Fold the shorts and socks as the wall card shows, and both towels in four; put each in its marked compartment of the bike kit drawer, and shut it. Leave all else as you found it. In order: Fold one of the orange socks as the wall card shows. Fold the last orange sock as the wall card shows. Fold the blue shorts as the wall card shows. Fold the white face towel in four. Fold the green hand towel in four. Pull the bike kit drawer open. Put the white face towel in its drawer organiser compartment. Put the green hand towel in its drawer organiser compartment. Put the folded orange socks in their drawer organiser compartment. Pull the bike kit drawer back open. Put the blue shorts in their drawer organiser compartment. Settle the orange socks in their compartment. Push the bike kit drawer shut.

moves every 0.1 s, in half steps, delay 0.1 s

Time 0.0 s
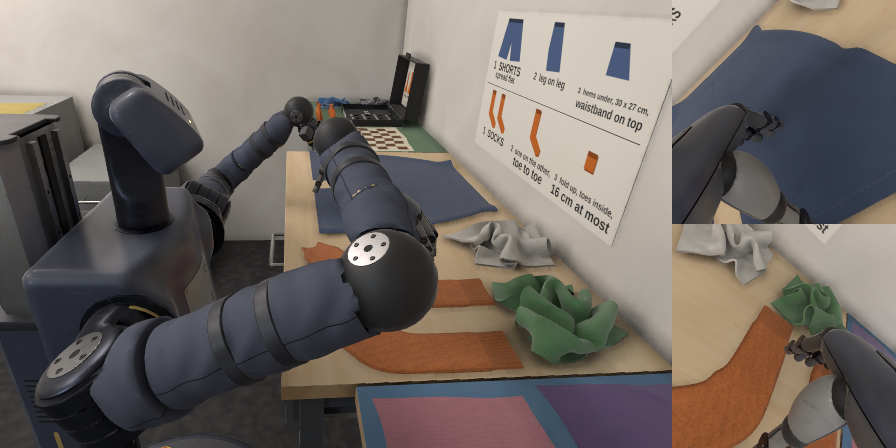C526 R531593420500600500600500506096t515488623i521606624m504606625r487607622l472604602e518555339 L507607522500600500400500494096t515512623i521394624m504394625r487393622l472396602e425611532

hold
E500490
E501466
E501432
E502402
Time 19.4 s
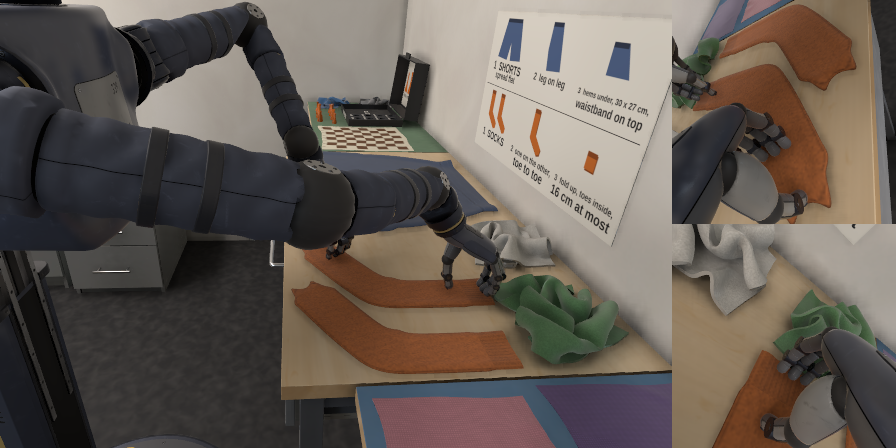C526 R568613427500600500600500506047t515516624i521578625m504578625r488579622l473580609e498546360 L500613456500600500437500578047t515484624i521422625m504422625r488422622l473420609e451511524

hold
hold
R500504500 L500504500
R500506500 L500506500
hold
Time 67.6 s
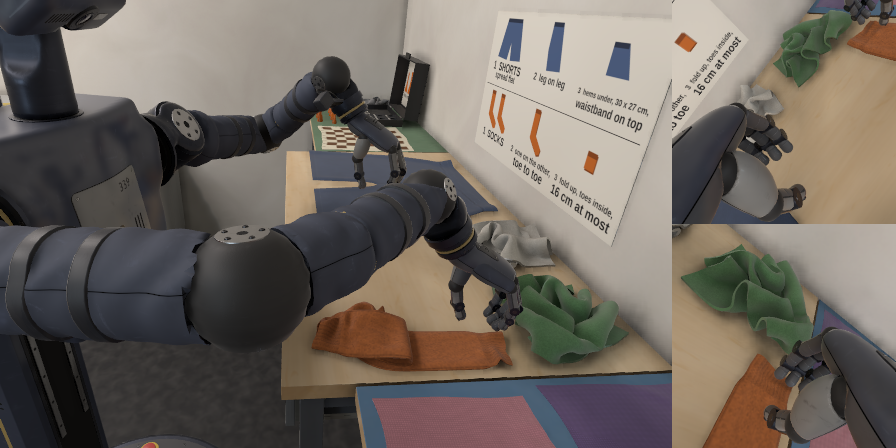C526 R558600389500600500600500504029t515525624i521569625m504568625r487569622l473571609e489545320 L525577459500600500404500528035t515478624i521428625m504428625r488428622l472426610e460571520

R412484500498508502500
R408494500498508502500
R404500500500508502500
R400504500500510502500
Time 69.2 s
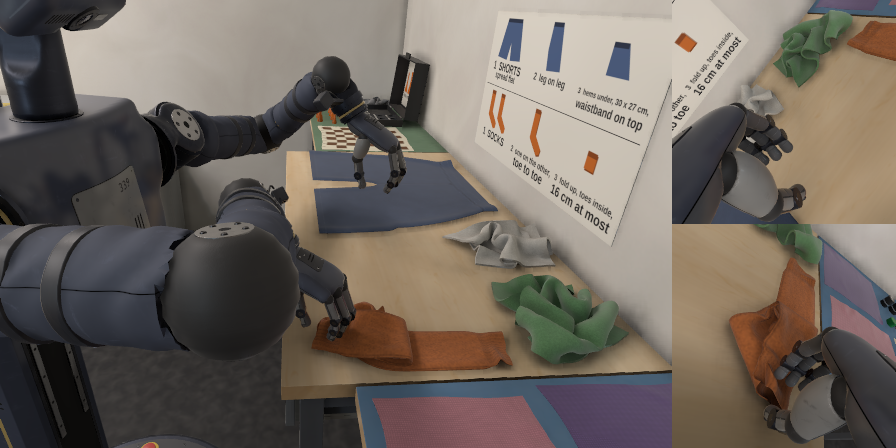C526 R501609390500600500599500486029t515525624i521569625m504568625r487569622l473571609e487543316 L525577459500600500404500528035t515478624i521428625m504428625r488428622l472426610e460571520

hold
R502506500
R500514500
R500518500
R500516498
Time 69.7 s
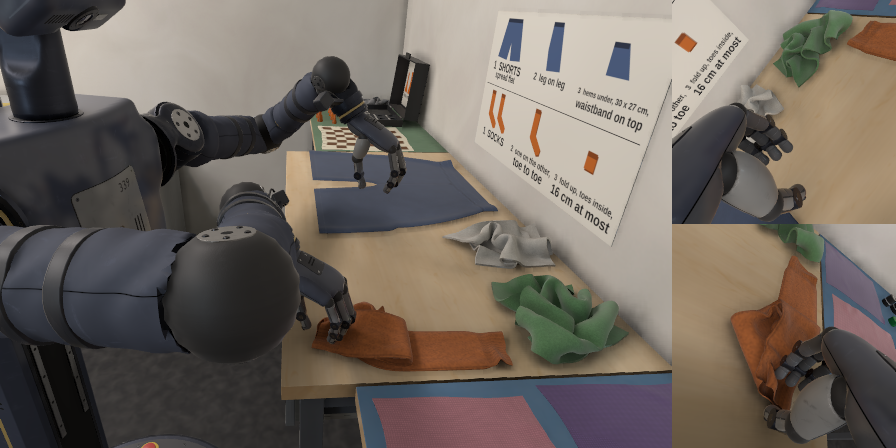C526 R501611390500600500599500486029t515525624i521569625m504568625r487569622l473571609e488544316 L525577459500600500404500528035t515478624i521428625m504428625r488428622l472426610e460571520

R500516498
R500516500
hold
R498506500
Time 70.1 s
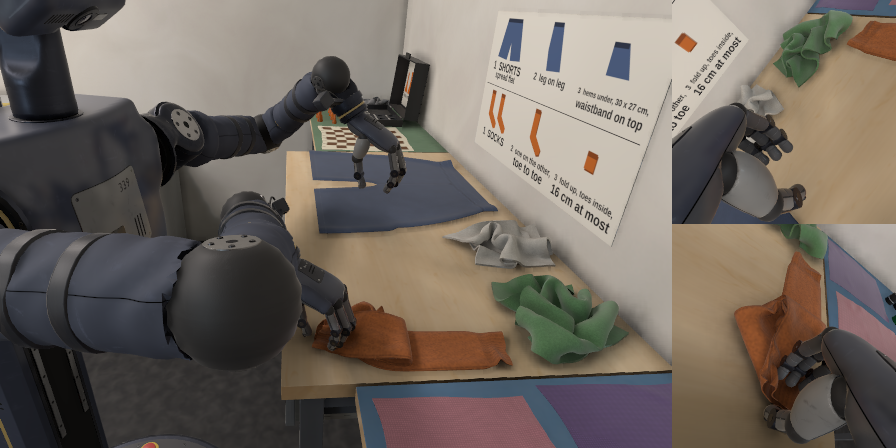C526 R502614390501600500599499485028t515525624i521568625m504568625r487569622l473571609e488546316 L525577459500600500404500528035t515478624i521428625m504428625r488428622l472426610e460571520

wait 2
Rt500504500i500497500m500497500r500495500l500496500
R502506500t500505500m500496500r500494500l500495500
Rt500505500i500497500m500496500r500494500l500495500
R502504498t500504500i500497500m500496500r500494500l500495500
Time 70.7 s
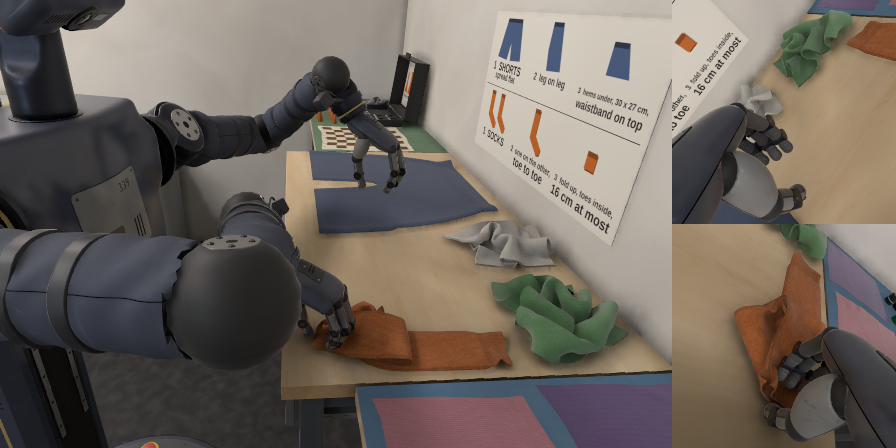C526 R502614390501600500599499485022t515529624i521566625m504565625r487564622l473567609e488546316 L525577459500600500404500528035t515478624i521428625m504428625r488428622l472426610e460571520

R502504498t500504500m500496500r500494500l500494500
R502506500t500504500i500497500m500496500r500494500l500494500
R502504500t500504500i500497501m500496500r500494500l500494500
R502504500t500504500m500496500r500494500l500494500
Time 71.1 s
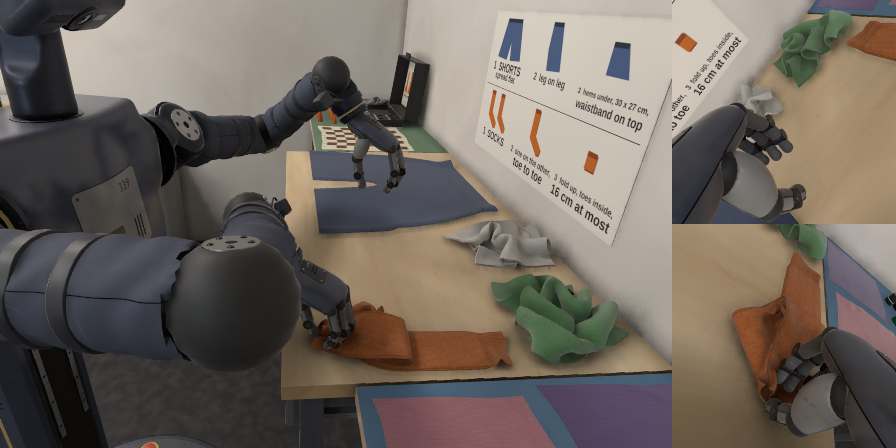C526 R503614390501600500599499485014t515533624i521563625m504561625r487558622l472561610e488546316 L525577459500600500404500528035t515478624i521428625m504428625r488428622l472426610e460571520

Rt500504500i500497500m500496500r500494500l500494500
R502506500t500504500i500495500m500496500r500494499l500494500
Rt500504500m500496500r500494499l500494500
Rt500505500i500496500m500495500
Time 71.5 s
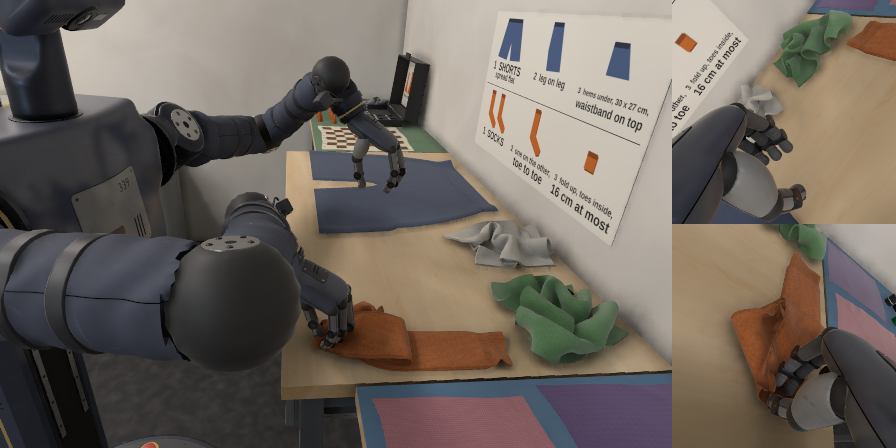C526 R503614390501600500599499485006t515537624i521559625m504557625r487551622l472554610e488546316 L525577459500600500404500528035t515478624i521428625m504428625r488428622l472426610e460571520

Rt499505500i500495500m500495500
Rt499505500i500495500m500495500
Rt500506500i500499500m500495500
Ri500499499m500497499
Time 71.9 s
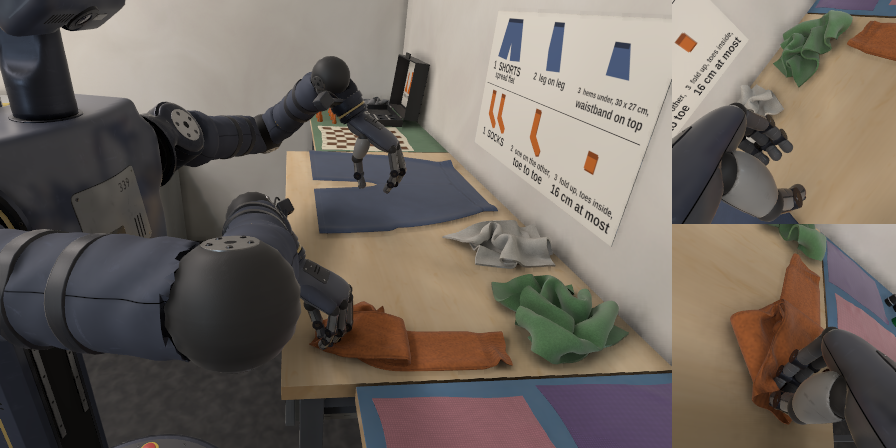C526 R504614390501600500599499485000t515540625i521555626m504552626r487547621l472549610e488546316 L525577459500600500404500528035t515478624i521428625m504428625r488428622l472426610e460571520

Rt501514495i500491497m500496498
Rt502527489i499483495m500491496
Rt504534484i498479493m501489495
Ri498481492
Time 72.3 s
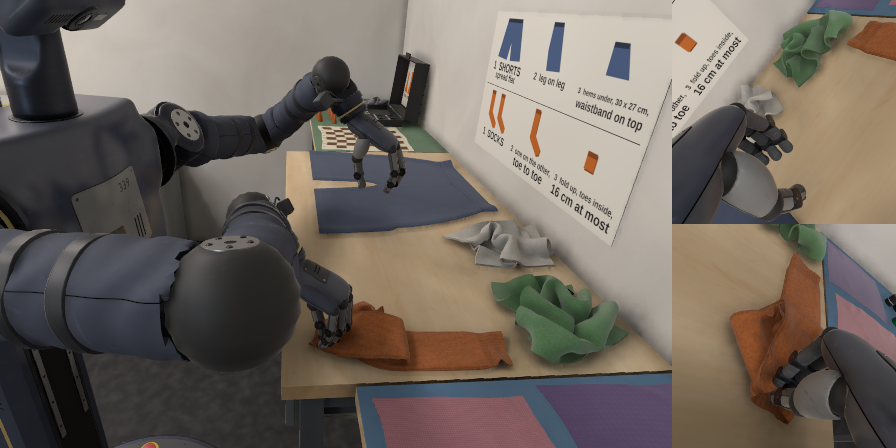C526 R504614390501600500599499485000t515543625i521554626m504551626r487547621l472549610e488546316 L525577459500600500404500528035t515478624i521428625m504428625r488428622l472426610e460571520

Ri497482492m501492496
Rt503527486i495483492m500491496
hold
hold
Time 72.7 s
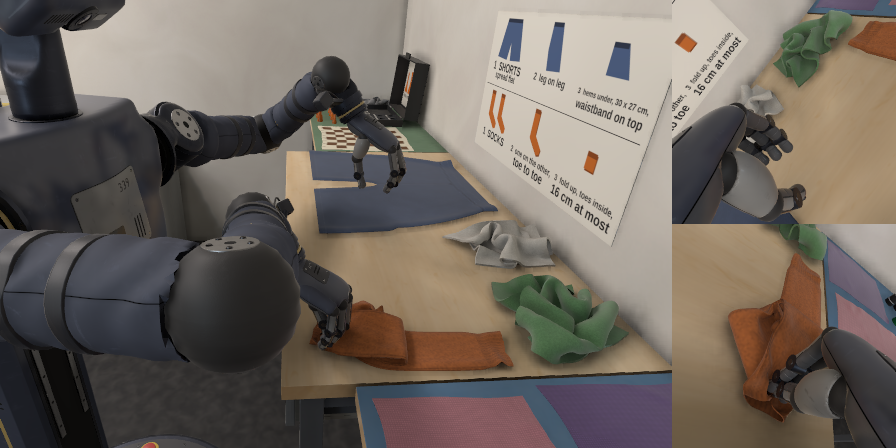C526 R503614390501600500599499486000t516550623i524551626m506547625r487547621l472549610e488546316 L525577459500600500404500528035t515478624i521428625m504428625r488428622l472426610e460571520

R502498498i496480491
R504488496
R508474496
R510464498
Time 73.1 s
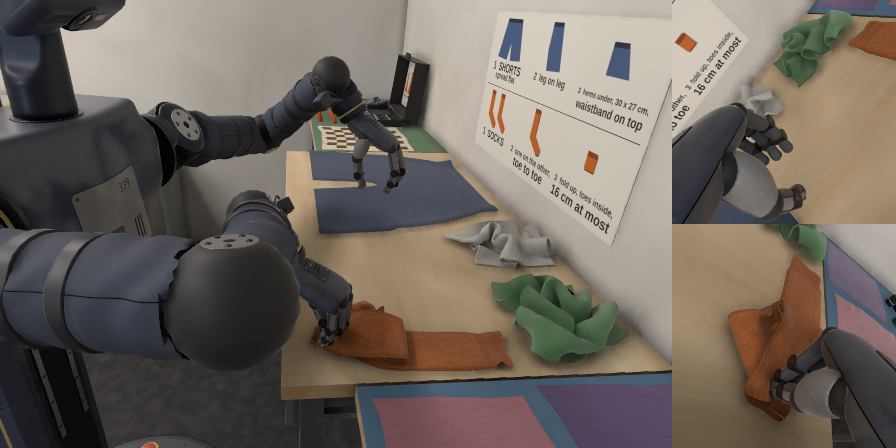C526 R504613390500600500599500486000t516549624i523553626m507546626r487547621l472549610e488545315 L525577459500600500404500528035t515478624i521428625m504428625r488428622l472426610e460571520

R512460500
R512462500
R514466498500496500500
R518466498500494500500t499496501i497498499m497504500r500504500l500502500
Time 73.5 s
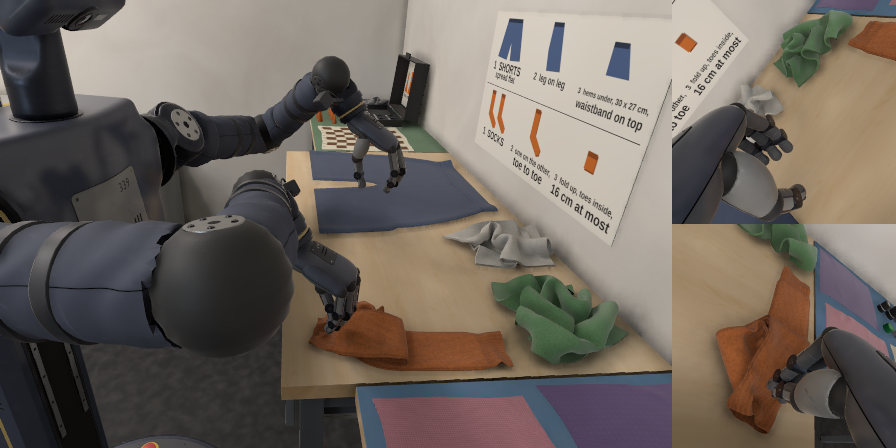C526 R506605390500600500599500486000t516549624i524553626m507547626r487547621l472549610e486540314 L525577459500600500404500528035t515478624i521428625m504428625r488428622l472426610e460571520

R520466498500494500500t499494501l500504500
R522466498500494500500
R524470498500494500500t500499499i499493498m499502500
R526470498502494500500t500500499
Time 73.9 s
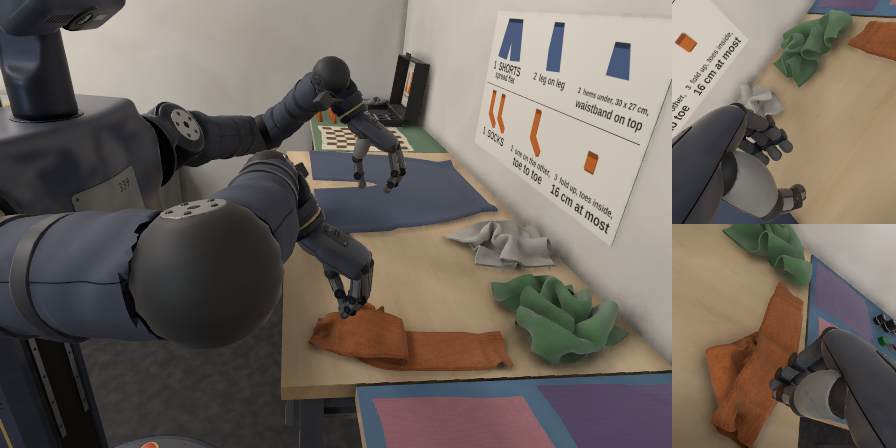C526 R510598389500600499600500490000t515548624i522555627m504547624r487550621l472553610e485537311 L525577459500600500404500528035t515478624i521428625m504428625r488428622l472426610e460571520

R526472496500494500500t500497500i500496499m499503502
R524476498500494500500m499504502
R518482500t500497500
R514488498500498500500t500497500
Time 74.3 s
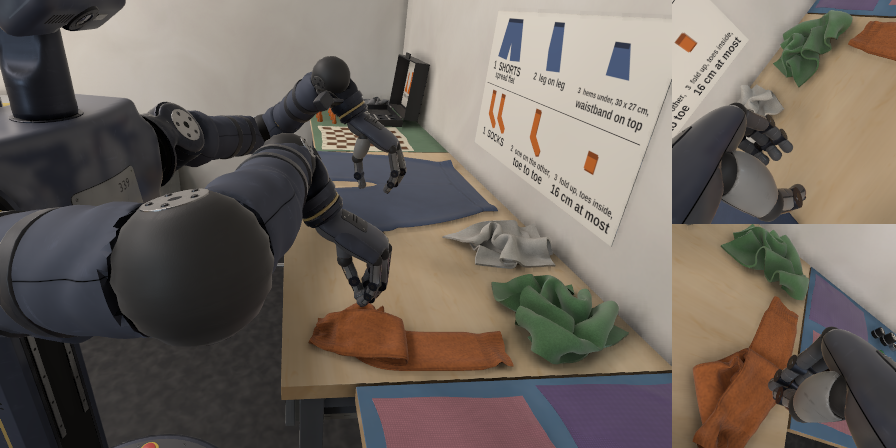C526 R516591389500600500600500495000t515547623i522553627m504547624r487551621l472553610e484534309 L525577459500600500404500528035t515478624i521428625m504428625r488428622l472426610e460571520

R508494498
Rt500499500m499504502
hold
Rt499499500
Ri500499500m498505502
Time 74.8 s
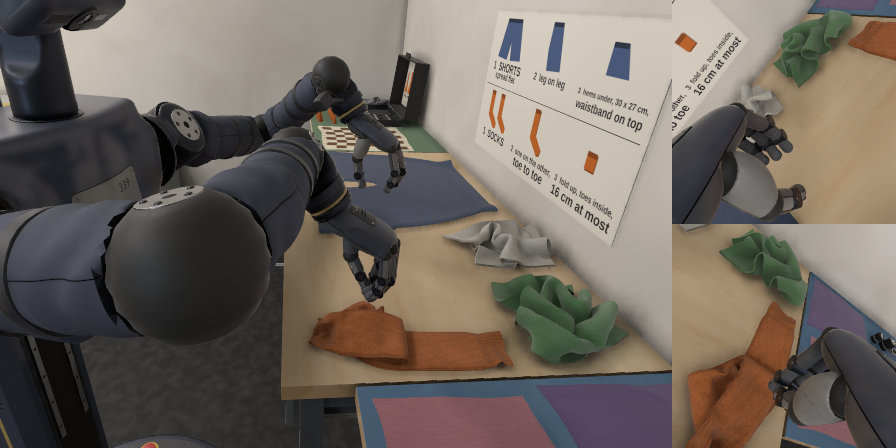C526 R518590388500600500600500496000t514547622i522553626m503547624r487551621l472553610e483534309 L525577459500600500404500528035t515478624i521428625m504428625r488428622l472426610e460571520

Rt499492501i501506501m499503501
Rt498477504i500523503m501495488r502492492l503496497
Rt499454503i499541501m502491469r504483472l509486485
Rt497451500i497543498m499495459r503487455l509482465
Rt501464497i495535494m499503466r501498458l505492458
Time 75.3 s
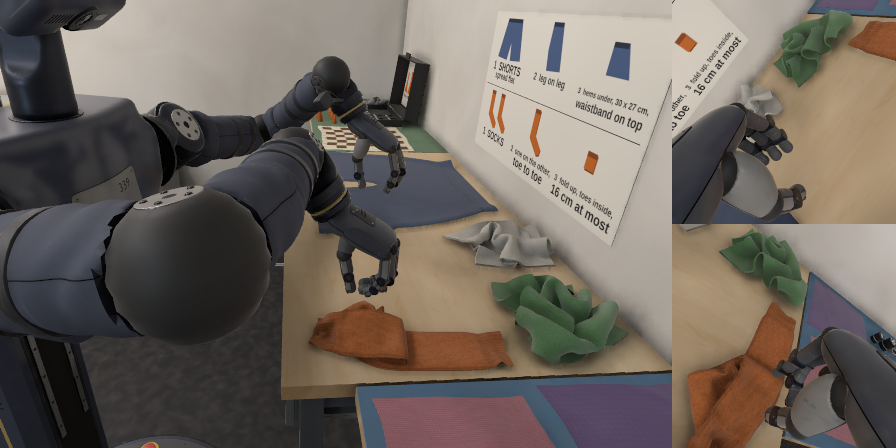C526 R518590388500600500600500496030t513515626i522579629m504540602r490536602l478542600e483534309 L525577459500600500404500528035t515478624i521428625m504428625r488428622l472426610e460571520

Rt502483497i496520495m500505485r499505477l499500470
Rt502491498i497513496m500503495r499503493l498504485
Rt501496499l500502495
Ri499503499m501501499r500500499l500501497
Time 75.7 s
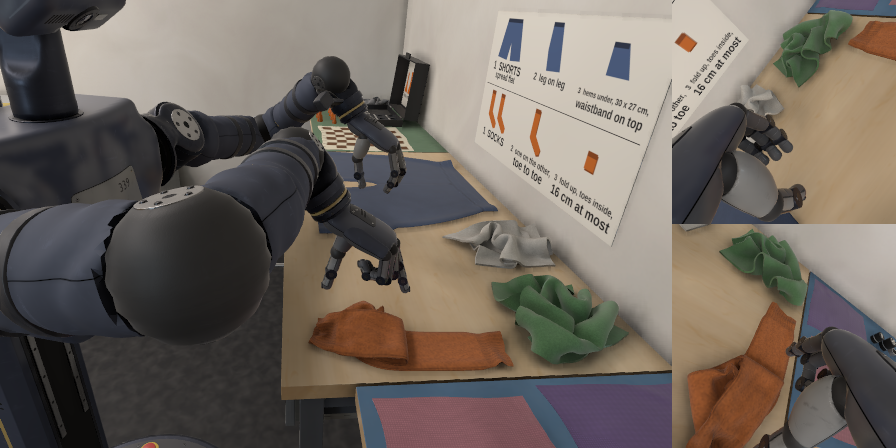C526 R518590388500600500600500496073t514487623i518606624m504545578r490538569l479539562e483534309 L525577459500600500404500528035t515478624i521428625m504428625r488428622l472426610e460571520

Ri499500500m501501498r500501499l500500498
R496502502502500502500i499499500m501500498
R492506506506502506500i499499500m501499498r500501499
R488512510512504510500t501501500r500501499e500506494
R484516514516504516500i499500500e500508492
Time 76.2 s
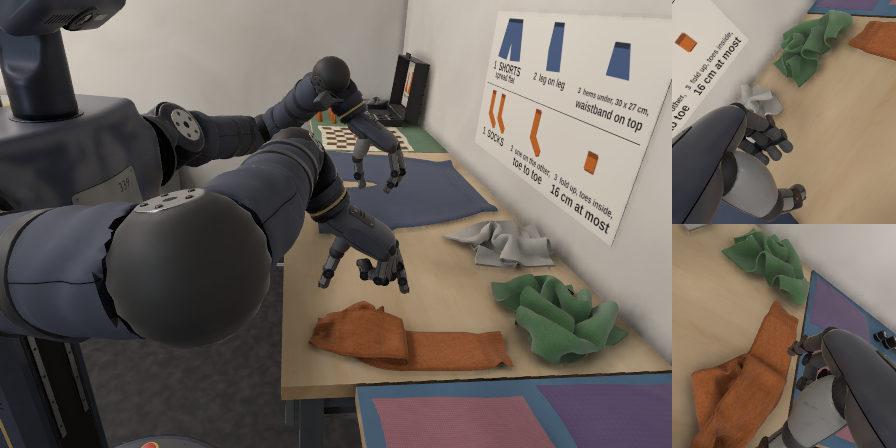C526 R517591389498600502600502495074t514487622i516606624m505545575r490539567l479539560e484535309 L525577459500600500404500528035t515478624i521428625m504428625r488428622l472426610e460571520

R476518518520506522500r500501499e500510492
R472518522524510526500m501499499e500514488
R466516528528512532500e500516488
R462514534534516536500e500522488
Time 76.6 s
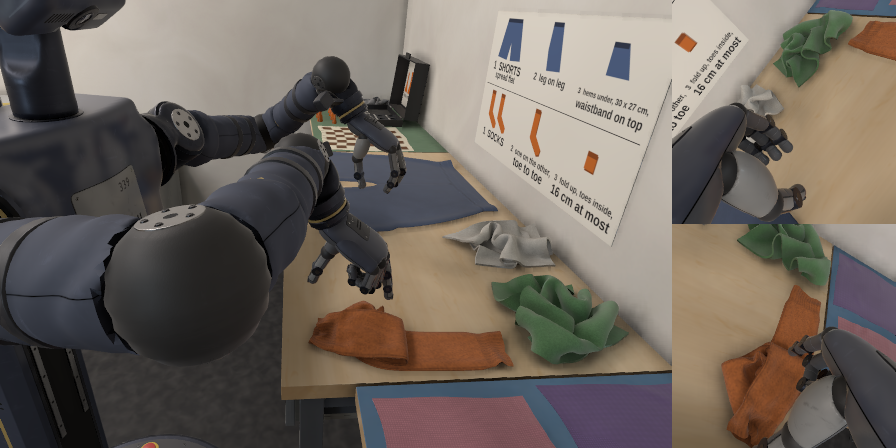C526 R512594394483597517598518492072t515488622i515606623m506544575r490540566l479539560e484537307 L525577459500600500404500528035t515478624i521428625m504428625r488428622l472426610e460571520

R460508538538520540500e500524488
R458500542542522546500e498526482
R458492546544526552500e498528482
R464480548546532558500e498530484
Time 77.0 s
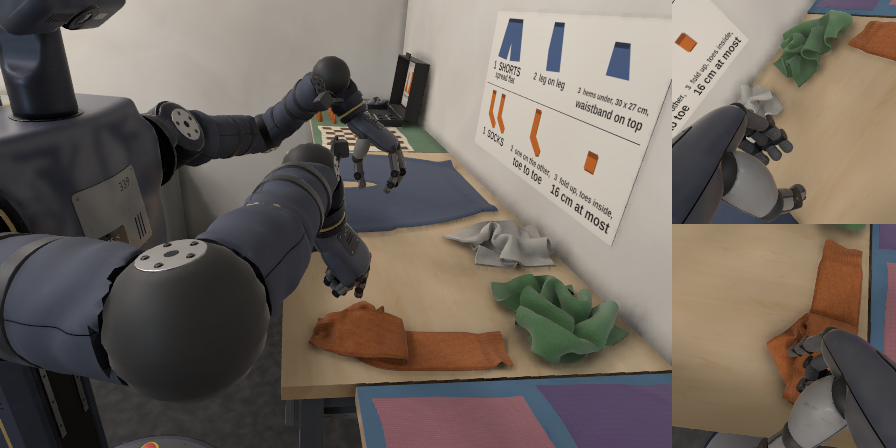C526 R502596403461579546586550488072t515488622i515606624m506543574r490540566l479539560e483542304 L525577459500600500404500528035t515478624i521428625m504428625r488428622l472426610e460571520

R472468548548538562500e496528482
R482458546550542566500e494534478
R496446540552546572500e492536476
R514438534552550578500e492540478
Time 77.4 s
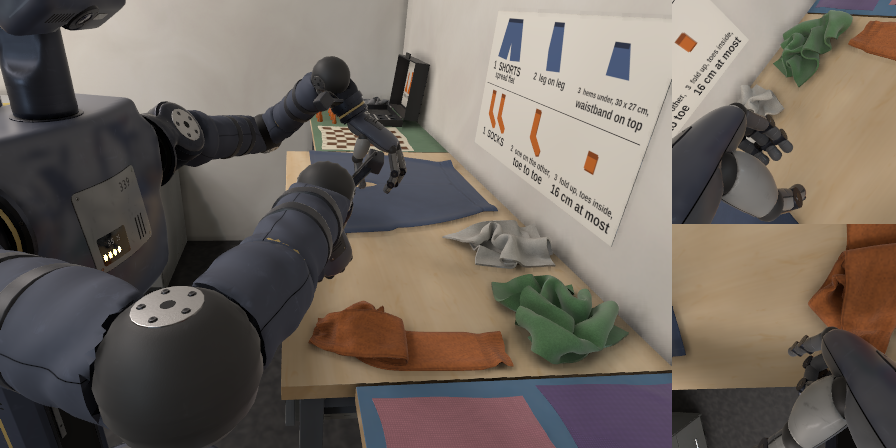C526 R495587416452535580551586493072t515488622i515606624m506543574r490540566l479539560e483548301 L525577459500600500404500528035t515478624i521428625m504428625r488428622l472426610e460571520

R532432526550552582500e492542478
R544428516550552584500e490536478
R548424508548548584500e490536482
R550422498548544584500e490532484
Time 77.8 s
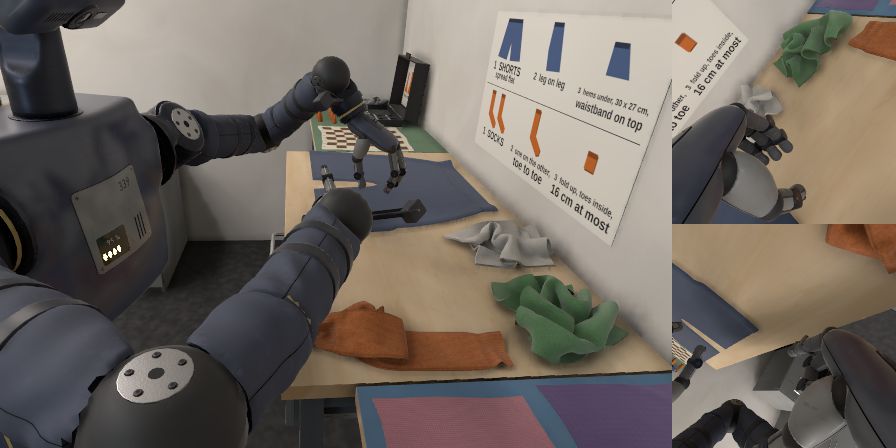C526 R502571422484479596495598521072t515488622i515606624m506543574r490540566l479539560e481556296 L525577459500600500404500528035t515478624i521428625m504428625r488428622l472426610e460571520

R554428490546542586500e490532486
R562442478544540588500e490528486
R570460468542538590500e488532484
R574480462540538592500e488532486
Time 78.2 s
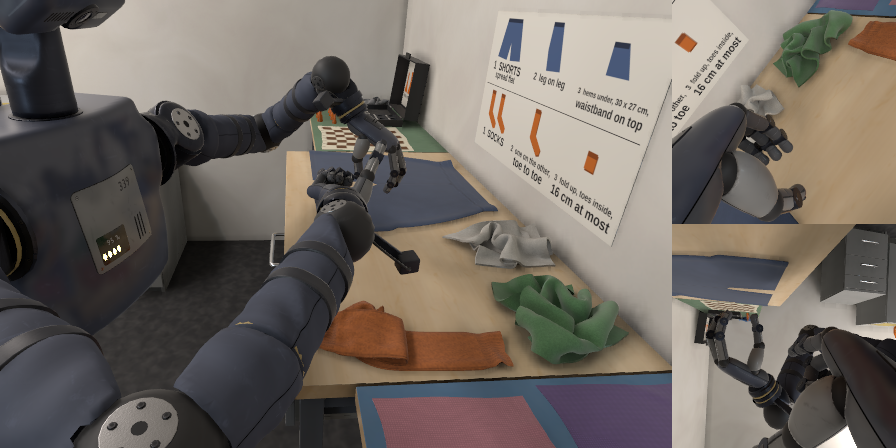C526 R517554420538455581453566559072t515488622i515606624m506543574r490540566l479539560e479561293 L525577459500600500404500528035t515478624i521428625m504428625r488428622l472426610e460571520

R570500456538536594500
R564520452534534596500
R556538452530532596500
R544552454528530594500e488526490
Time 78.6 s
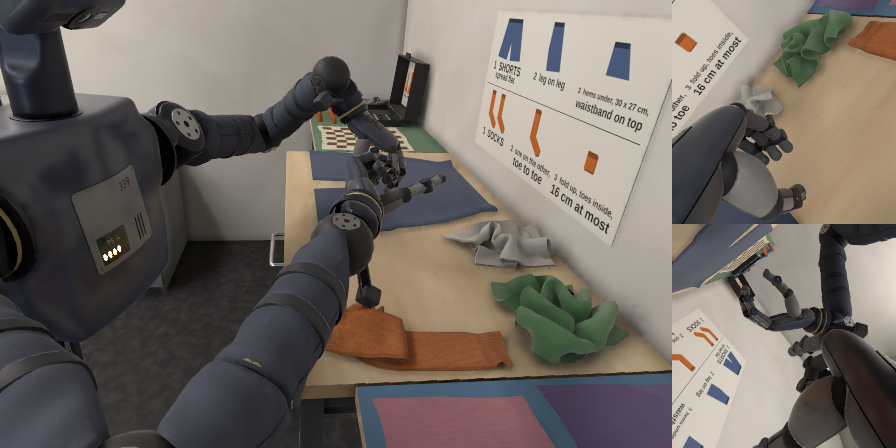C526 R536556408585487550449499586072t515488622i515606624m506543574r490540566l479539560e476568289 L525577459500600500404500528035t515478624i521428625m504428625r488428622l472426610e460571520

R530562458524528592500e486532488
R514568466520526590500e490526494
R498566474512524584500e496518502
R484558484502522574500e502512508
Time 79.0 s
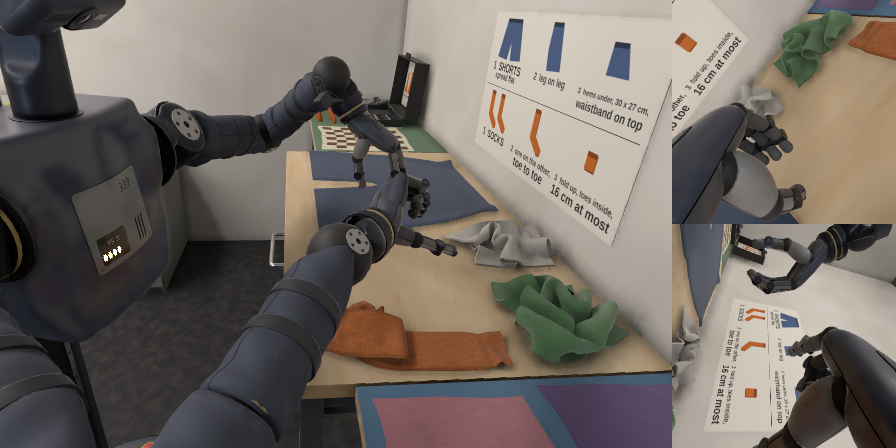C526 R541570399587535536479461590072t515488622i515606624m506543574r490540566l479539560e474572288 L525577459500600500404500528035t515478624i521428625m504428625r488428622l472426610e460571520

R472550492494516564500e508504514
R462544496488510558500e510500514
R452540494486506556500e510500516
R444534492484504552500e508500512
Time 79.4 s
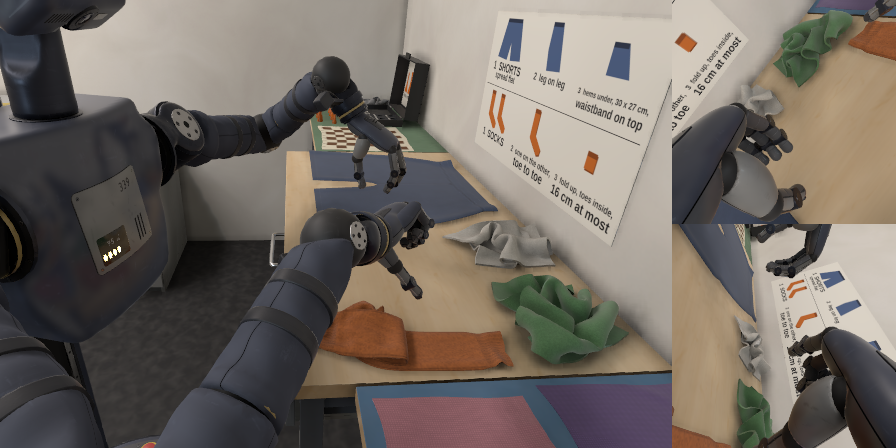C526 R534585396558578523514463592072t515488622i515606624m506543574r490540566l479539560e475574291 L525577459500600500404500528035t515478624i521428625m504428625r488428622l472426610e460571520

R440528492484500546500e508500514
R440524492484498542500e508500512
R442518490484496538500e508500514
R444514490484496534500e506500508
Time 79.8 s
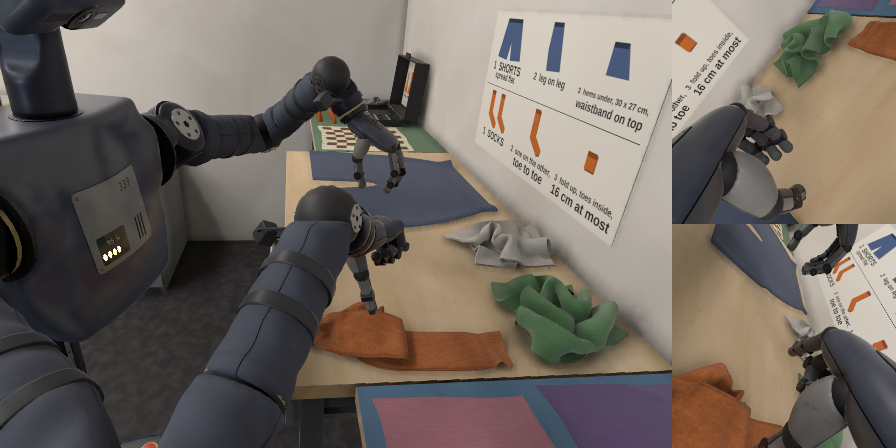C526 R521591394532594514523478595072t515488622i515606624m506543574r490540566l479539560e476574293 L525577459500600500404500528035t515478624i521428625m504428625r488428622l472426610e460571520

R448508490486494528500e506498510
R454506488488494524500e504500508
R462504488490494520500e502502504
R470502490492494516500e504500508
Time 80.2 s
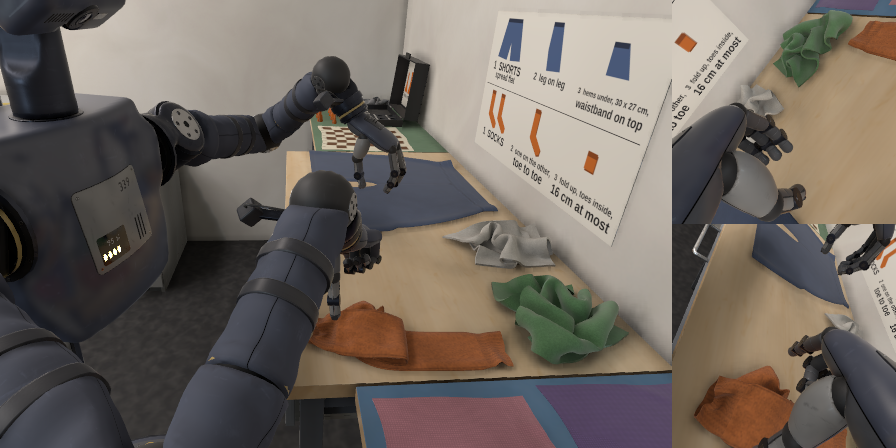C526 R509593392510599505523493597072t515488622i515606624m506543574r490540566l479539560e477575295 L525577459500600500404500528035t515478624i521428625m504428625r488428622l472426610e460571520

R476500494494496512500e504500508
R486500496496498508500
R494500498
hold
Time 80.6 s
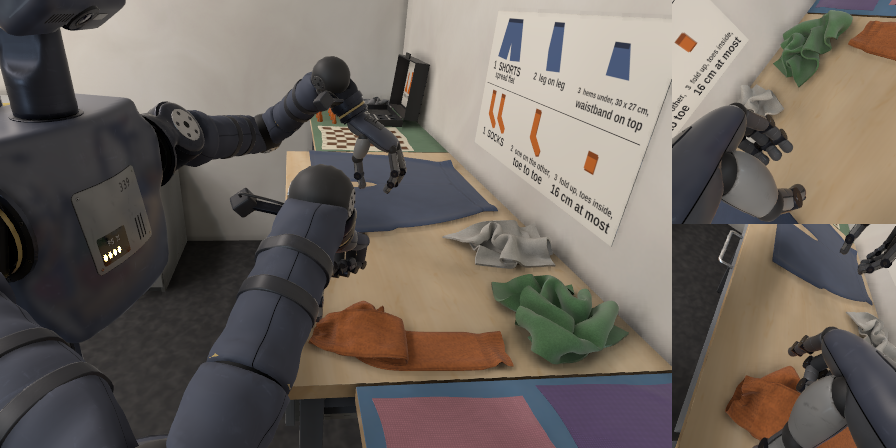C526 R503594390501600500520500598072t515488622i515606624m506543574r490540566l479539560e478575295 L525577459500600500404500528035t515478624i521428625m504428625r488428622l472426610e460571520

hold
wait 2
R498502500t500515502i500486502
R498508500t500519502i500482502
R498512500500498500500t500517501i500485501
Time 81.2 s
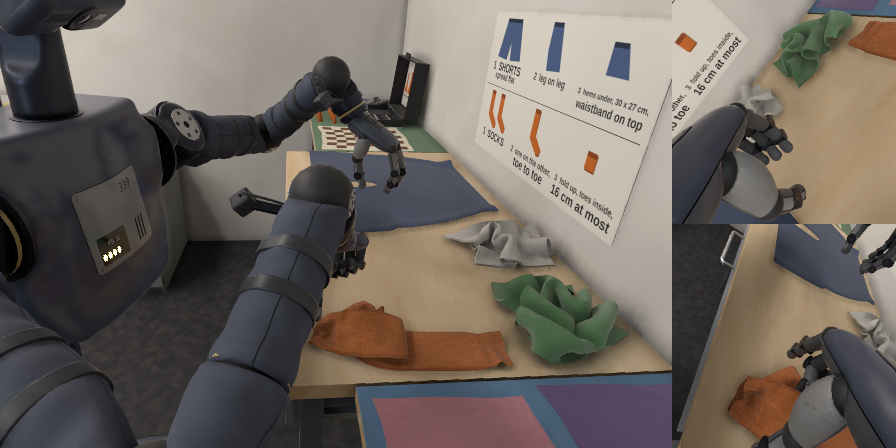C526 R503594390500600500520500598061t515495624i515598625m506543574r490540566l479539560e478575295 L525577459500600500404500528035t515478624i521428625m504428625r488428622l472426610e460571520

R498516500t500513500i500489500
R498516500t500513500i500489500
R496516500500498500500t500514500i500488500
R496518500t500511500i500488500
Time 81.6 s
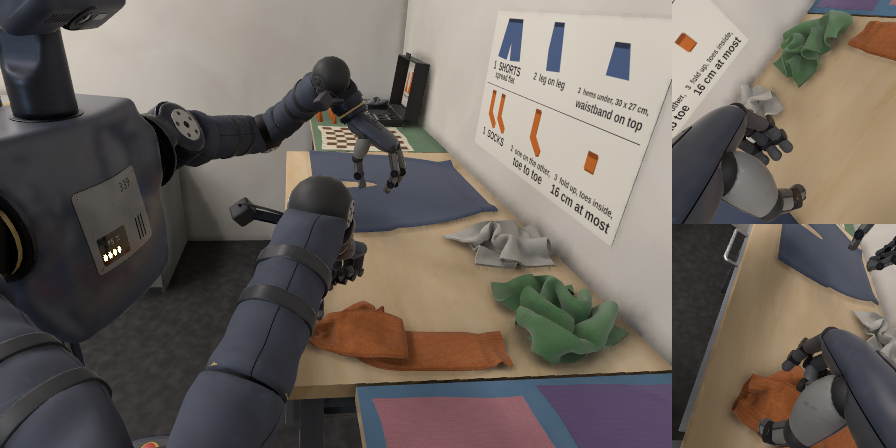C526 R502597390500600500519500598033t515514624i515581626m506543574r490540566l479539560e477577295 L525577459500600500404500528035t515478624i521428625m504428625r488428622l472426610e460571520

R498518502500498500500t500501500i500497500
R498516502t500510498i501488498m500500498r500500498l500500498
R496516500500498500500t500502500i500496500m500500501r499500500l500500499
R496518500t500503500m500500501r500500501
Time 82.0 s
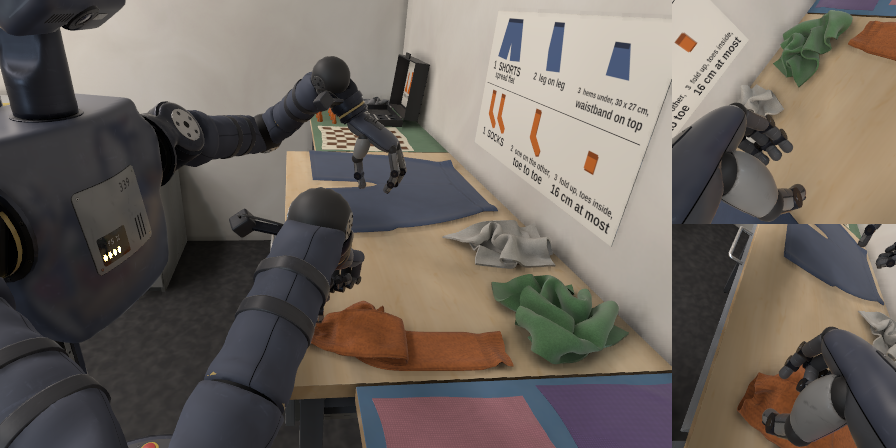C526 R502602390500600500517500599016t515525624i516568625m506543573r490540565l479539559e476579295 L525577459500600500404500528035t515478624i521428625m504428625r488428622l472426610e460571520

R498518500500498500500t500505499i500494499m500500501r500500499
R498516500t500500501i500501500r501500500l500500501
R498516500498498500500
R498516502i499504501r500500501
